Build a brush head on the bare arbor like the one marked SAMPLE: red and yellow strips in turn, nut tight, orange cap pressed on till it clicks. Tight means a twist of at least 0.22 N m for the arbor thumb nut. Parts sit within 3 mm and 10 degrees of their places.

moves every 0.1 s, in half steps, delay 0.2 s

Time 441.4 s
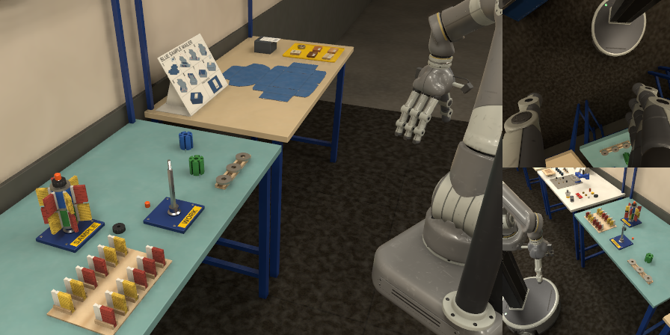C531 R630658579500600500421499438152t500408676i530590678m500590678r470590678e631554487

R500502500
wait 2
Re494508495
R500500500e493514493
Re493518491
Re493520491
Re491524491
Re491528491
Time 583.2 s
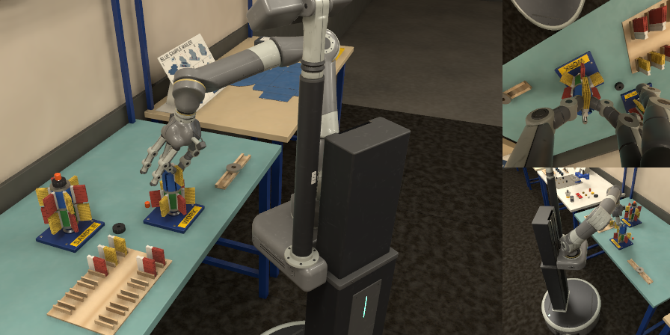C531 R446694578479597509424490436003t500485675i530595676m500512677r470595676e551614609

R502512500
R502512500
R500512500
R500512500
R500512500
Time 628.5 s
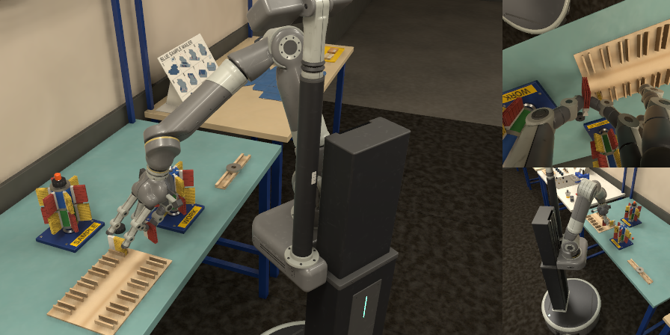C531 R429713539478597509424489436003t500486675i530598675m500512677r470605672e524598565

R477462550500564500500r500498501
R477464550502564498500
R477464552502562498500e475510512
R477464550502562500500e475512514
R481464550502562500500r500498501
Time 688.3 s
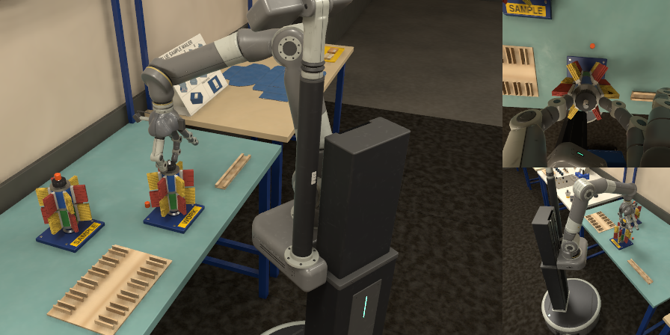C531 R438694587500600500526500597045t500464676i530621660m500533678r470623659e530596565

R500502500500406500500r500502498
R500502502500406500500
R500502500500406500500
R500502500500404498500
R500502500500402498500
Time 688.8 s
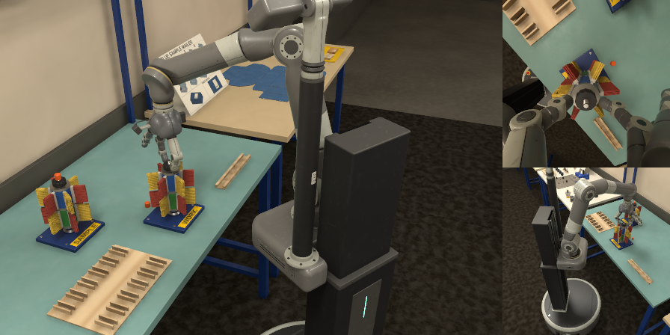C531 R438694587500600500431500573045t500464676i530625657m500533678r470625656e531597567

R500502500498402500500
R500502500500402500500e504502516
R500502500500402498500
R500502500500402498500
R500502500500402500500
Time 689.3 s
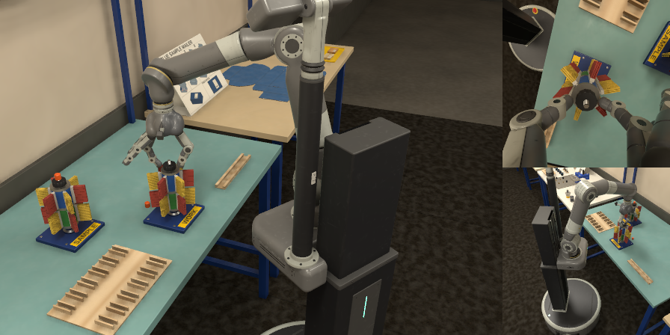C531 R438694587500600500400500495045t500464676i530625657m500533678r470625657e532597570

R502502500500402500500
R502502500500402498500
R500502500500400498500e503508528
R498502500500398500500
R500502502500398500500
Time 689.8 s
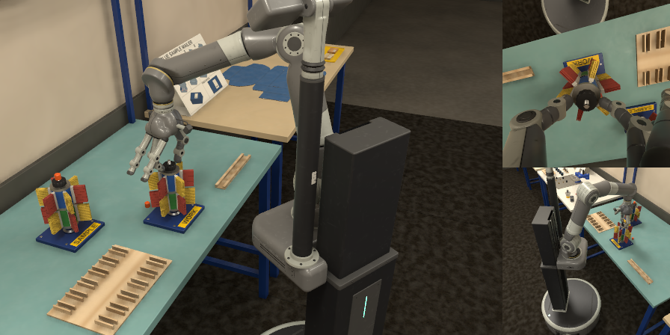C531 R438694587500600500456500410045t500464676i530625657m500533678r470625657e533599577

R500502500500396498500
R500502500500396498500
R500504500500402500500
R500504500500438500500
R500502500
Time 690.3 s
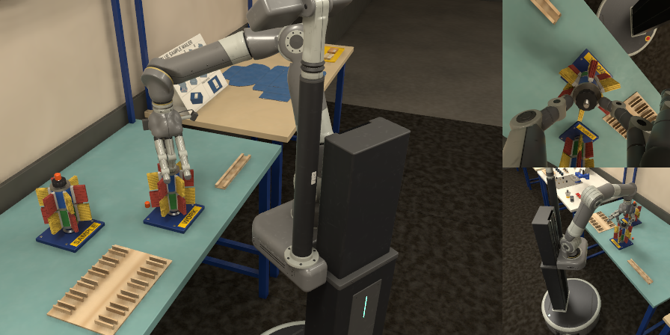C531 R438694587500600500544500410045t500464676i530625657m500533678r470625657e534601584

R500502498500498500500
hold
Rt500503500m500497500
R500502500500504500500t500504500m500495500
R500502500500506500500t500504500
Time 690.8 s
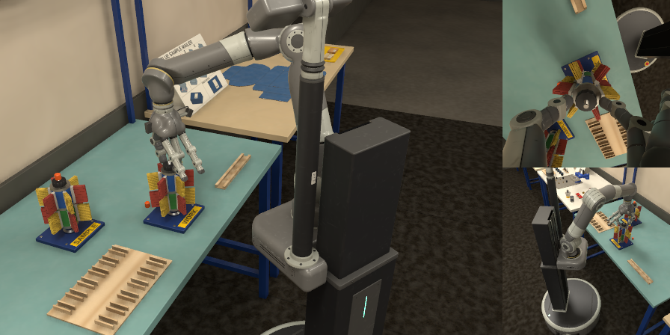C531 R438694587500600500567500426045t500464676i530625657m500533678r470625657e534602587

R500502500500506500500t500504500m500495500e500502504
R500502500500508500500t500504500m500495500
R500502500500510500500t500504500m500495500
R500502500500516500500t500499500m500499500
R500502500500548500500t500505498i500497503m500490497r500497503
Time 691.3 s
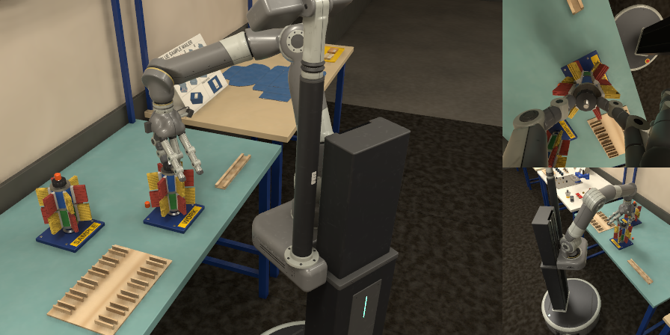C531 R438694587500600500563500422035t500469676i530625657m500528678r470625657e534602587

R500502500500582500500t500512496i500493506m500481493r500493506
R500502500500598500500t500517494i500493506m500473489r500493506
R500502502500600500500i500492506m500475490r500492506
R500500502500602502500t500517495i500492506m500475491r500492506
R500500502502602502500i500492506r500492506
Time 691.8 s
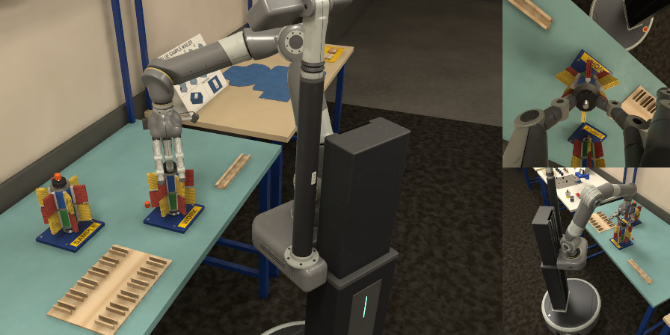C531 R438694587501600500512500401032t500471675i530619662m500526677r470620661e533600581

R500500502502600500500i500492505r500492505
R500500500500600500500t500516495i500492505m500474490r500492505
R500500500500602502500i500492505r500492505
R500500502500600502500i500492505r500492505
R500502502500598500500
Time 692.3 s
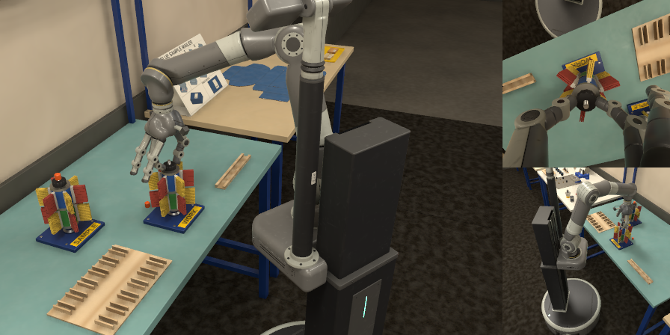C531 R438694587501600500423501436031t500471675i530607670m500526678r470607670e532598573

R502500502500598500500
R502500500500596500500
R502500500502596500500e501498494
R502500502502596502500
R502502502500596502500
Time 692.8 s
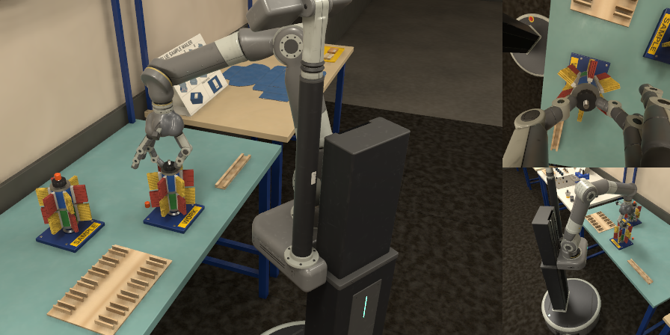C531 R438694587501600500406501535031t500472675i530600675m500526678r470600675e531597569

R502500500500596500500
R502500502500596500500
R502500500500596502500
R502500500500596502500
R502500500500596500500
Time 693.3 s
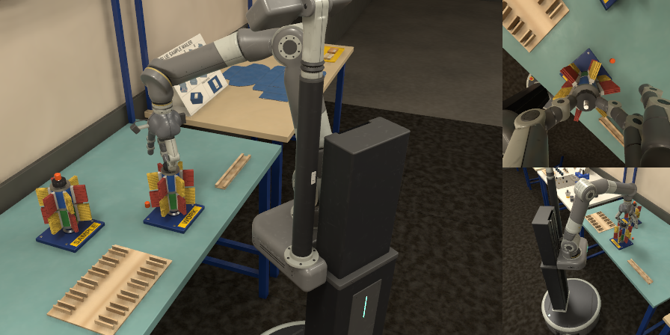C531 R438694587501600500464500593031t500471675i530600675m500526678r470600675e530597567

R502500500500596500500
R502500500502596500500
R502500500502596500500
R502500500500596500500
R502500500500596502500
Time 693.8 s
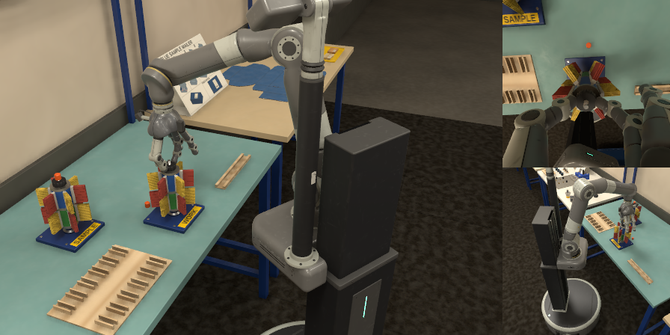C531 R438694587500600500562499579031t500471675i530600675m500526678r470600675e530596564

R502500500500596500500
R502500500500596500500
R500500500500590500500
R500500500500556500500
hold
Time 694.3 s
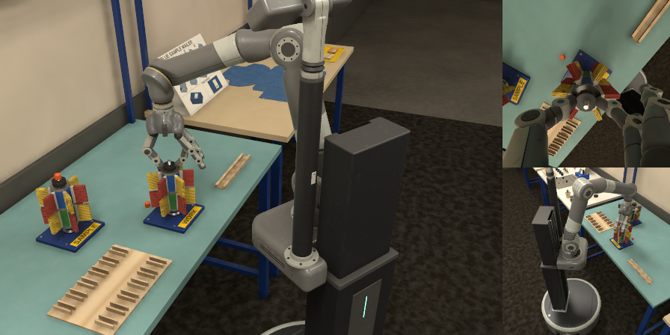C531 R438694587500600500600500506031t500471675i530600675m500526678r470600675e529596563

hold
hold
R500500500500496500500t500508498m500487496
R500500500500494500500t500499500m500499500
R500500500500494500500t500498500m500501500
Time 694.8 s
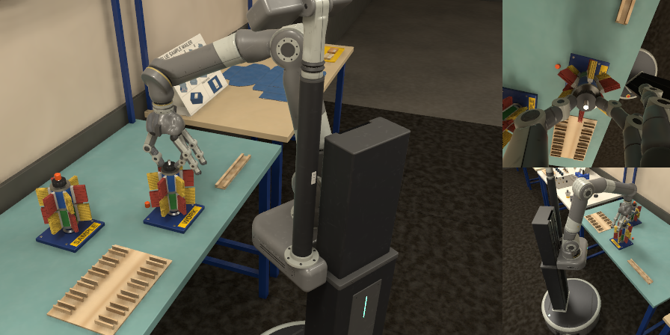C531 R438694587500600500598499482031t500471675i530600675m500526678r470600675e529596563

R502502500500492500500t500497500m500502500
R502502500500490500500t500497500m500503500
R500502500500482500500t500495500i500507496m500505500r500507496
R500502500500452500500i500514491r500514491
R500502500500420500500i500515490r500519487
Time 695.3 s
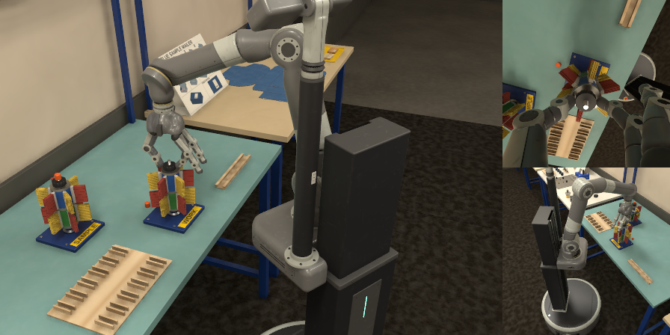C531 R438694587500600500600500490038t500468676i530600675m500530678r470600675e529596563

R500502500500408500500t500499500i500514490r500516488e505502511
R500502500500406500500i500512490r500511491
R500502500500406500500i500509493r500506495
R500502498500406498500i500506495r500504497
R502504500500406498500
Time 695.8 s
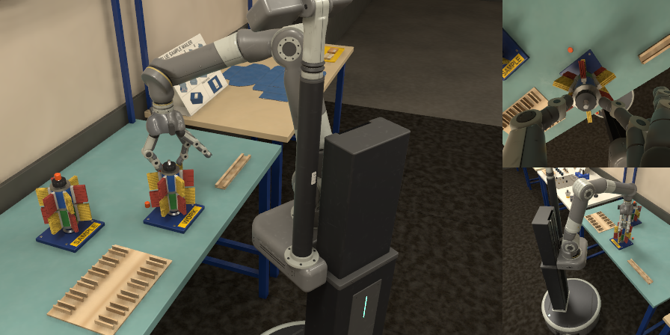C531 R438694587500600500582500557045t500464676i530619662m500533678r470620660e530596564

R500504502500406500500
R500502500500406500500i500502498
R502500498500406500500
R500502500498406498500
R500502502500406498500
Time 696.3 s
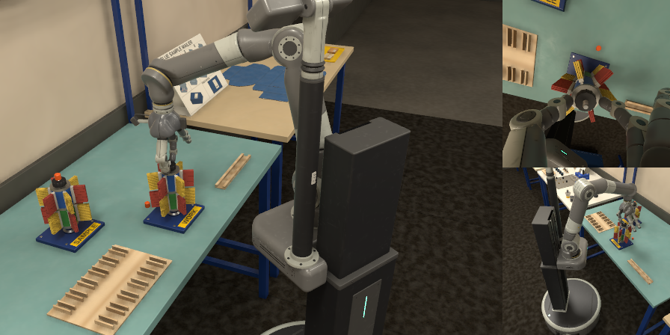C531 R438694587500600501505499600045t500464676i530622659m500533678r470625657e530596565

R500502500500404500500e505500513
R502500498500402500500
R502502502500400498500
R500504500500400498500
R498502500498402500500
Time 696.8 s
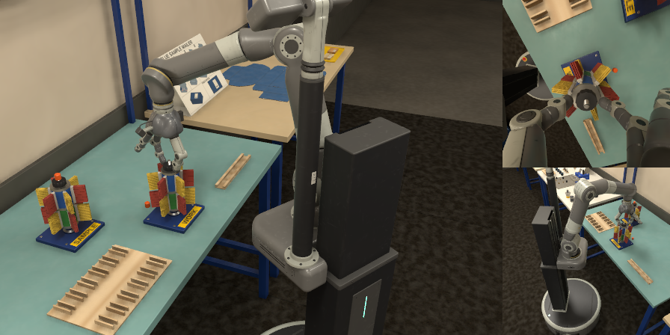C531 R438694587500600500422500563045t500464676i530623659m500533678r470625657e531597568

R500500500500402500500
R500502502500402498500
R500504500500402498500
R500502500500402500500e506504519
R502502500500402500500
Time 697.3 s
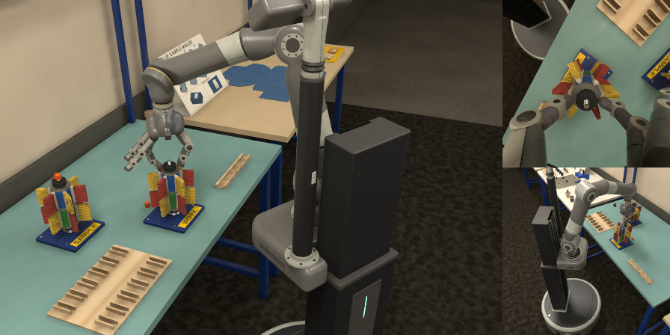C531 R438694587500600500404500471045t500464676i530623659m500533678r470625657e531597571

R502502500500402498500
R500502500500402498500
R500502500500402500500
R500502500500400500500
R500502500500398498500e504514539
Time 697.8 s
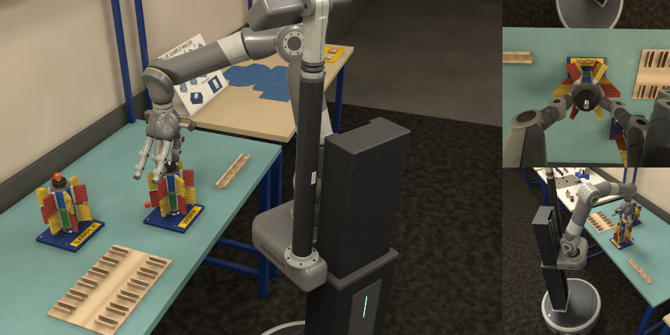C531 R438694587500600500478500402045t500464676i530623659m500533678r470624657e533599578

R498502500500396498500
R500504502500408500500
R500502500500448500500
R500502498500484500500
hold
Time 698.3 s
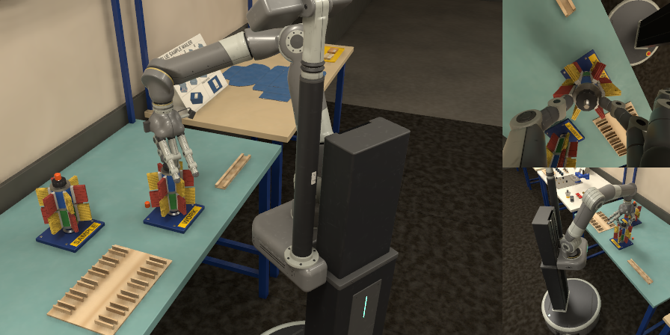C531 R438694587500600500564500423045t500464676i530623659m500533678r470624657e534602587

hold
hold
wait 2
R500504500
hold
hold
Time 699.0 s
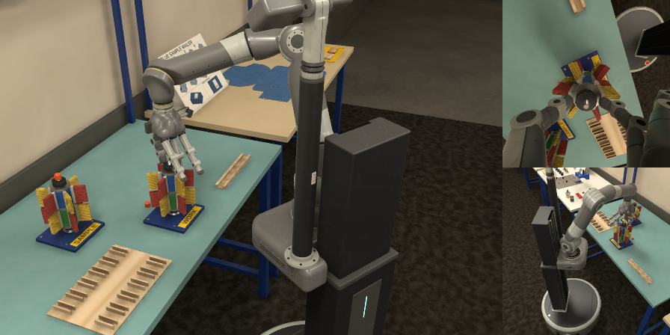C531 R438694587500600500566500425045t500464676i530623659m500533678r470624657e534602587

Ri500502498m500499500
R502502500500502500500t500505500m500495500
R500502500500506500500
R500502500500508500500m500495500
R500502500500508500500t500505500m500495500
R500502500500508500500t500504500m500495500
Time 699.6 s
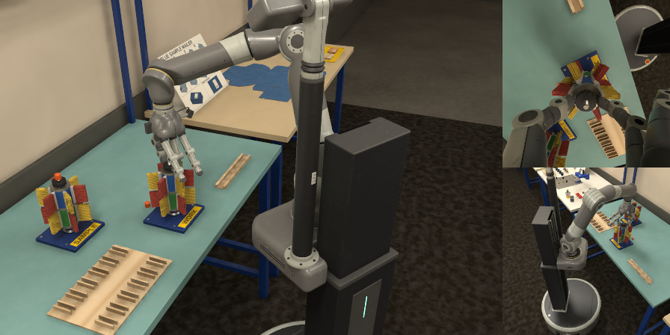C531 R438694587500600500563500423037t500468676i530622660m500528678r470624657e534602586

R500502500500518500500t500500501m500498499
R500502500500554500500t500508497i500501499m500486495r500498501
R500502500500588500500t500516494i500498502m500474489r500495504
R500502502500600500500t500523491i500494505m500465485r500493506
R500500502500602500500i500492506m500467486r500492506
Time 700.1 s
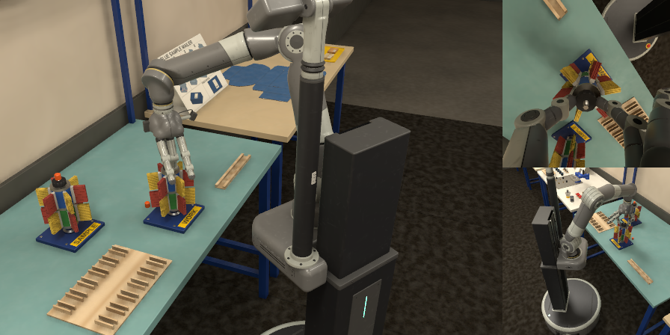C531 R438694587500600500536500407032t500470676i530621660m500526678r470623659e534601584

R500500502502602502500i500491506m500466485r500492506
R502500500502600502500i500493505r500492506
R502500500500600500500i500492505r500492505
R500500502500600500500i500492505r500492505
R502500502500600502500r500492505
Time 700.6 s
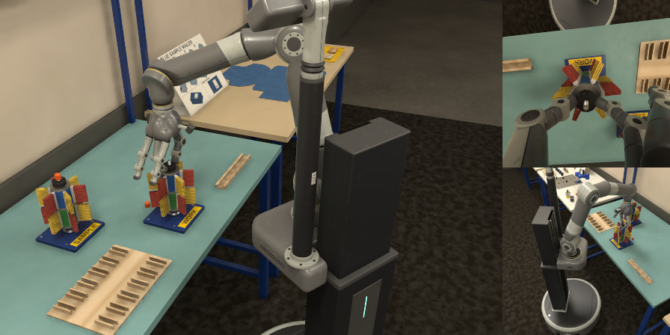C531 R438695587501600500434500425030t500472675i530609669m500526677r470610668e532598574

R502500500502600502500i500495503r500492505
R502500500500600500500
R502500502500598500500i500497502
R502500502500596500500e501498494
R502500500500596500500
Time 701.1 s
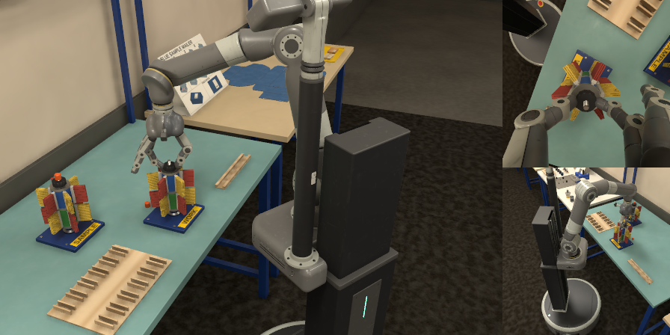C531 R438695587500600500401500512030t500472675i530601674m500526677r470600675e531597569

R502500500500596500500i500500499
R502500500502596500500
R502500500500592500500
R502500500500574502500i500496502
R502500500500556502500
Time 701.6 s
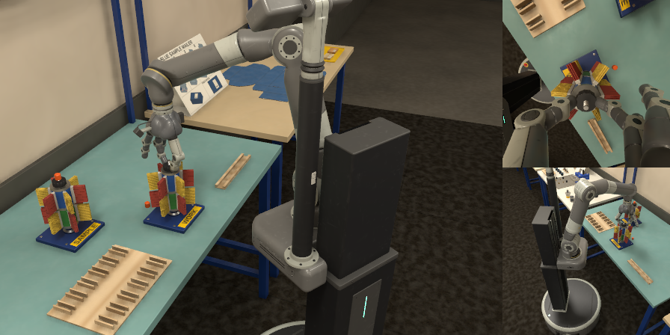C531 R438695587501600500442500582030t500472675i530600674m500526677r470599675e530597567

R502500500500548500500
R502500500500546500500
R502500500500546500500
R502500500500548500500
R502500500500548500500
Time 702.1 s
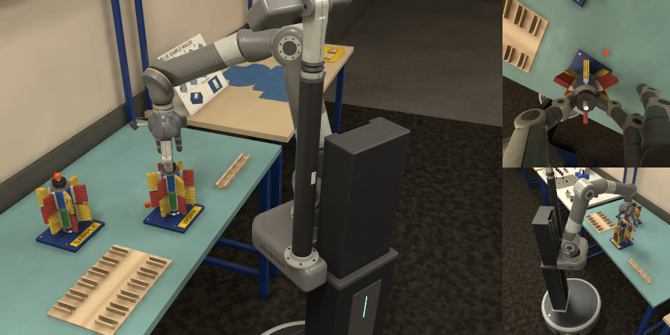C531 R438695587500600500497500600030t500472675i530596676m500525677r470599675e530596566

R502500500500546500500
R502500500500548500500
R502500500500546500500
R502500500500534500500
R502500500500522500500
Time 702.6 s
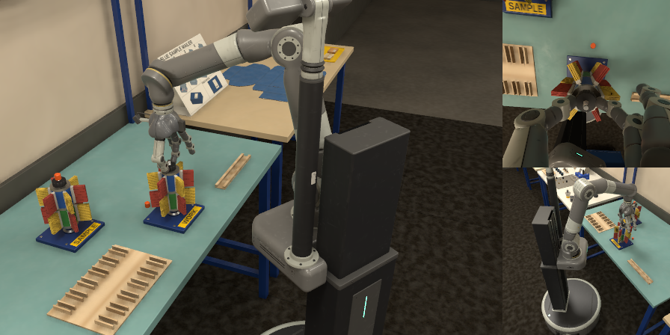C531 R438695587500600500537500593030t500472675i530596676m500525677r470599675e530596565

R502500500500518500500
R502500500500516500500
R502502500500494500500
hold
hold
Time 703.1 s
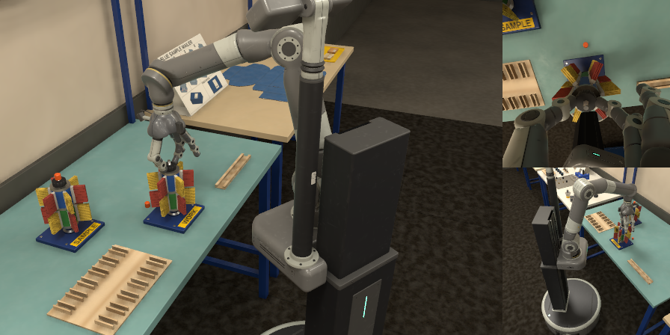C531 R438695587500600500550500587030t500472675i530596676m500525677r470599675e530596564

hold
hold
R502498500500508500500
R502496498500518500500
R502496498500524500500
R502496498500524500500
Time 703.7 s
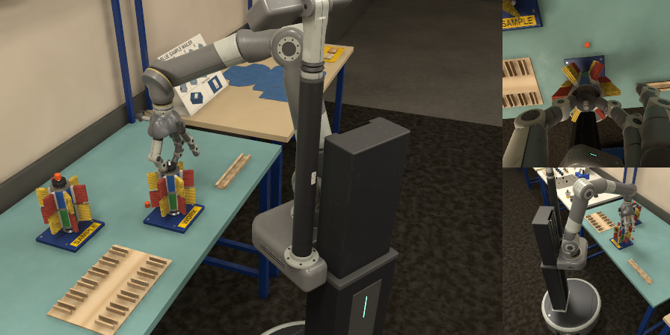C531 R438695587500600500553500585030t500472675i530596676m500525677r470599675e530596564

R502496498500524500500
R502496498500524502500
R502496498500516502500
hold
hold
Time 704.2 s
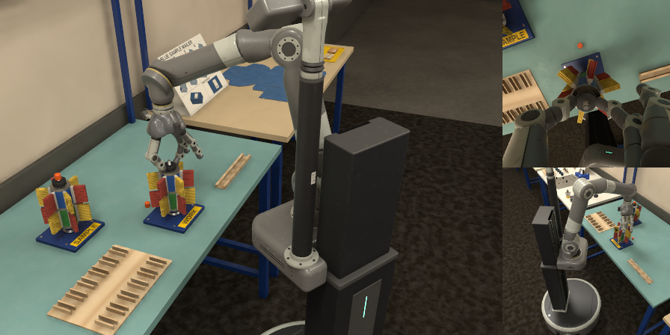C531 R438695587500600500568500573031t500472675i530596676m500526677r470599675e530596564

R502498498t500517494i500499500m500474490
Rt500506499m500491498
Rt500499500i500501500m500501500
Rt500498500i500501500m500502500
R500500500t500497499m500503499
R500498500t500496500m500503500
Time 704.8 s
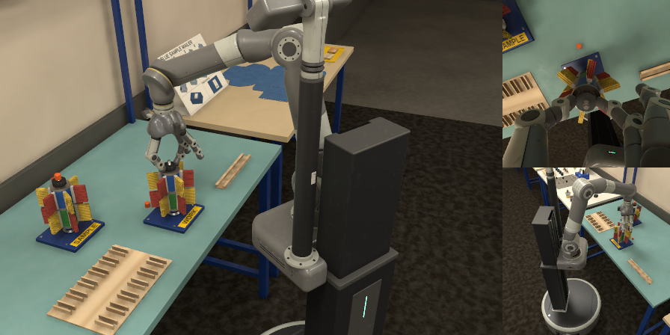C531 R438695587500600500570500572033t500470676i530595676m500527678r470599675e530596563

R500484500t500495500i500514492m500505500r500512492
R500466500i500520487r500515491
R498458502i500520487r500516490
R493458505498500498500i500515489r500514490
R480468516496498496500i500510493r500507494
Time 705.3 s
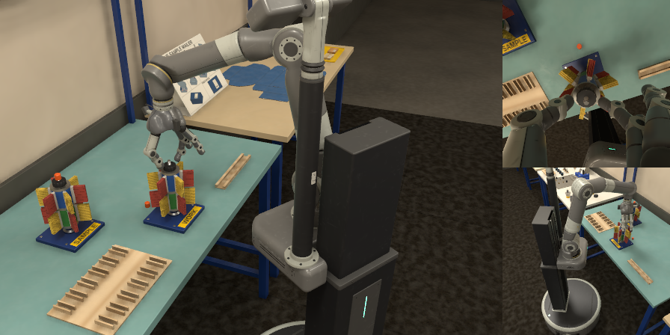C531 R438690587499600500570500571044t500465675i530607670m500532678r470609669e531596562

R463484529493496493500i500506495r500505496
R446508539491494489500i500503497r500505496
R435534546489494487500i500502498
R431560548489494489500r500504496
R434580544489494489500
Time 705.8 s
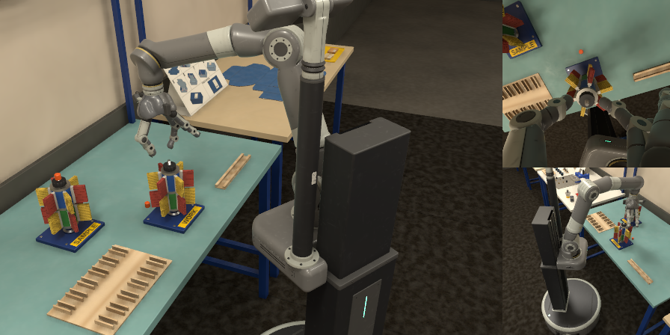C531 R431683593505600496568500573046t500464675i530623658m500534678r470620661e522600571

R449594531493494491500
R462606516494496495500e445556545
R478610504496498498500e462546537
R486612501e471536525
R492604495e478528518
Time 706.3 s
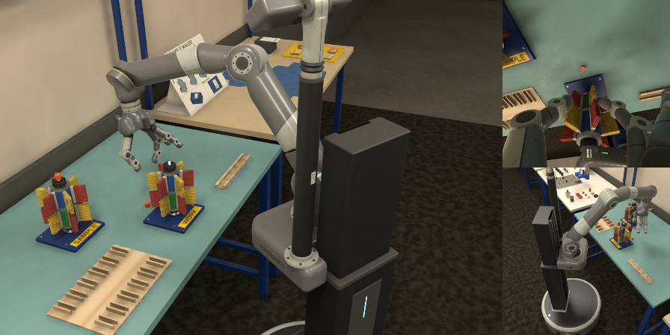C531 R415705602515598487565500576046t500464675i530625657m500534678r470624657e499617589

R497590494500498502500e485524515
R500568496e489518511
R500544498e495510508
R502522498
hold
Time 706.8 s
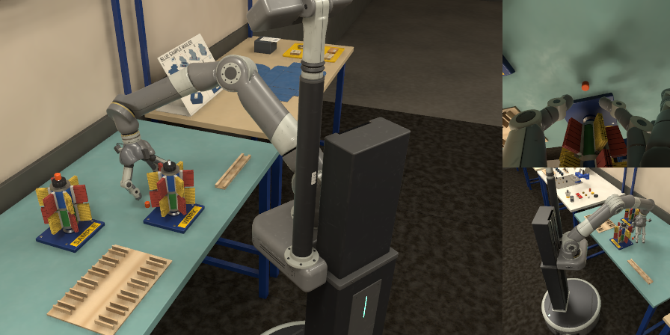C531 R413731602517598486563500577046t500464675i530625657m500534678r470624657e492627594

hold
hold
R498518502t500503500m500496500
R496532504502502500500t500504500m500495500
R498536504
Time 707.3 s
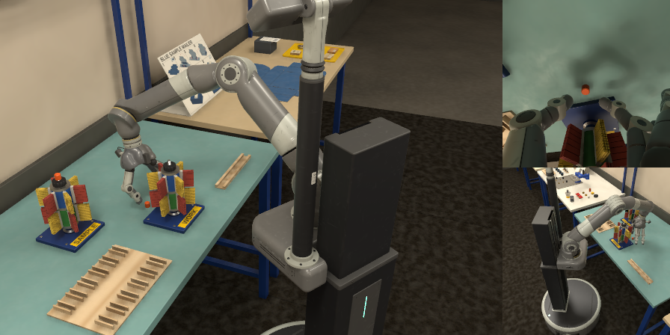C531 R413733601516598487564500577046t500464675i530625657m500534678r470624657e492627595

R500532500500500500500t500504500m500495500
R500520498t500504500
R500508500
Rt500503500i500499501m500494499r500500501
Rt500511497i500494505m500482494r500495505
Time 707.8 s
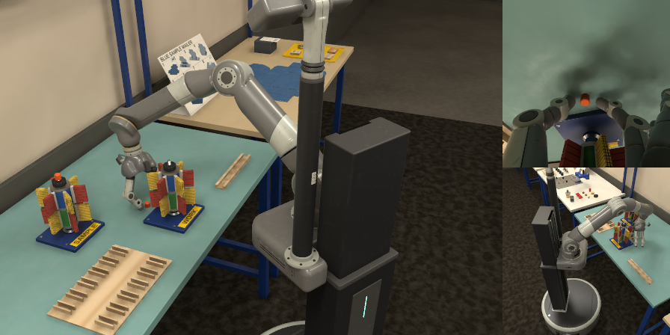C531 R413741602516598487564500577033t500470675i530625657m500527678r470624657e489630596

Rt500513496i500493506m500480493r500493506
Rt500516495i500492506m500478491r500491508
Ri500492506m500486495r500492506
Rt500507499i500492506m500492498r500492506
R500498500t500504500i500492505m500495500r500492506
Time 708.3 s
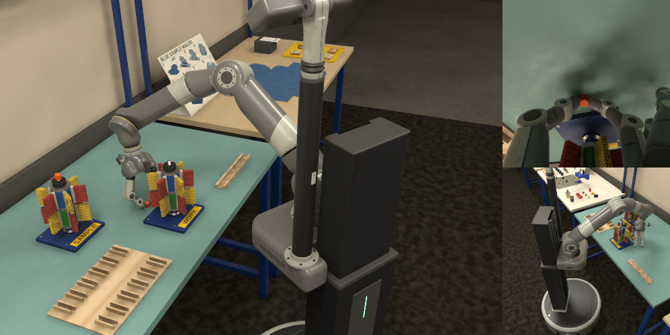C531 R413741602516598487564500577012t500477673i530618662m500513674r470618663e490630596

R500484500t500503500i500492505m500494499r500492505
R500468500t500505499i500492505m500492497r500495503
R500444498t500506499i500492505m500491497
R500424496i500492505r500496502
R503402494t500507498i500492504m500491497r500495503e524466482
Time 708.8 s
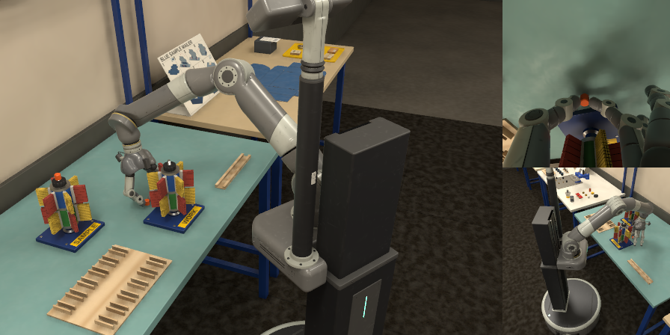C531 R413737602516598487564500577013t500478675i530606670m500515676r470606671e491629595

R505390492t500509497m500488495e526464480
R511386493t500510497m500485494r500496502e527464474
R515386487t500512496i500498501m500482492r500498501e527466472
R524390482500498498500t500513495m500479491
R538396480t500515494m500477489r500499500
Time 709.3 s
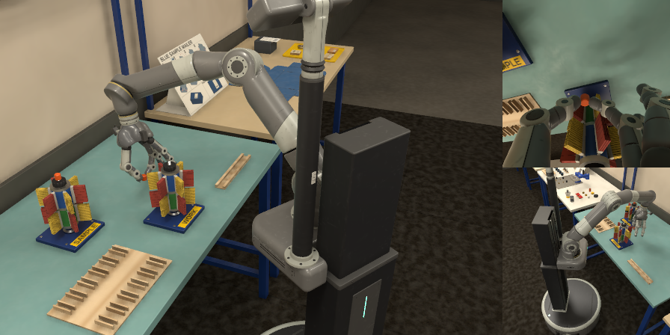C531 R414706600515598487564500577012t500479675i530596676m500514676r470600674e499617588

R557408471498498498500t500516493m500476488
R572424465498498498500t500517493m500475488r500498500
R572450465r500497501
R565478470498498498500
R548508479498496498500
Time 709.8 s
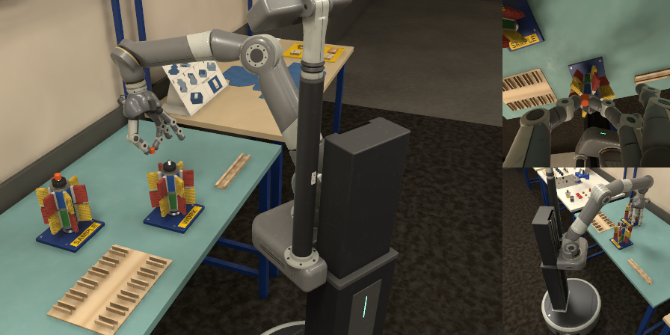C531 R428680592515598487563500578011t500479675i530595676m500514676r470598675e515604576

R531526487
R515532493t500515495i500499500m500478490r500498501
R504530498t500513496m500481492
R502520500t500507498i500498500m500489496r500497501
Rt500506498i500499500r500498501
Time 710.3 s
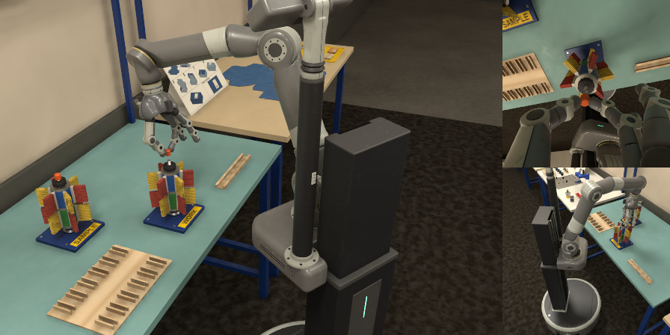C531 R438683588516598487561500579011t500479675i530594677m500514676r470596676e521600572

Ri500501500m500489496
Rr500501500
hold
R502506500
R502508500
R502510502
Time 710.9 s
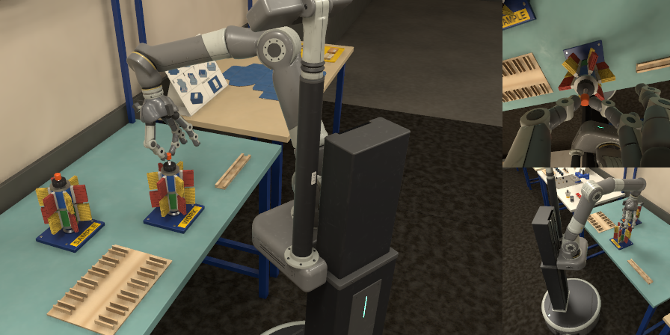C531 R438685588516598487562500579013t500478675i530594677m500514677r470594677e521600572

R500512502
R500512500
R500512498
R500512500
R500510500
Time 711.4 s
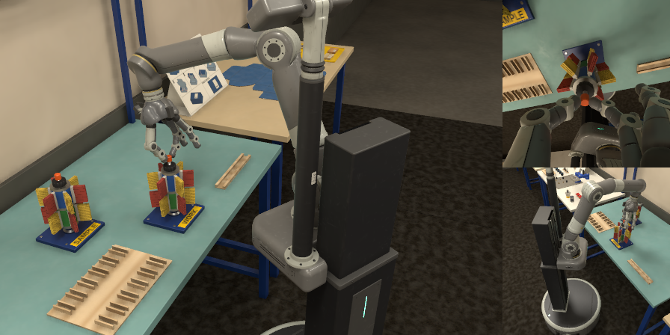C531 R438687588516598487562500579013t500478675i530594677m500514677r470594677e521601573

hold
hold
R502502500
hold
hold
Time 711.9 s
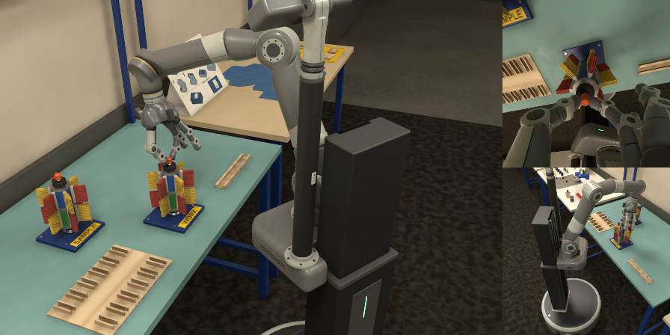C531 R438689588516598487562500579013t500478675i530594677m500515677r470594677e520601573

R500506500
R500510500
R500512500t500508498m500487495
R502514500t500510497m500484494
R502516500t500511496m500482492
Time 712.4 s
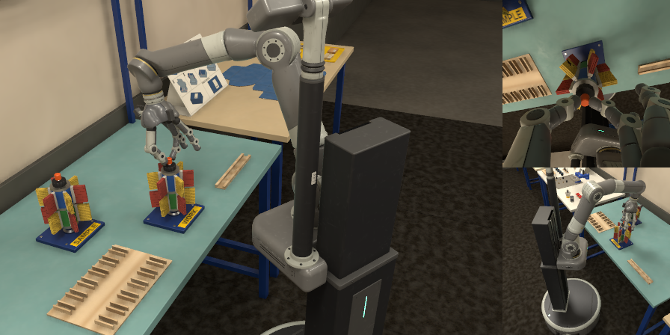C531 R438689588516598487562500579012t500479675i530594677m500514676r470594677e520601573

R502518498t500513495m500479491
Rt500515494m500477489
Rt500517494m500475488
hold
hold
R502510500
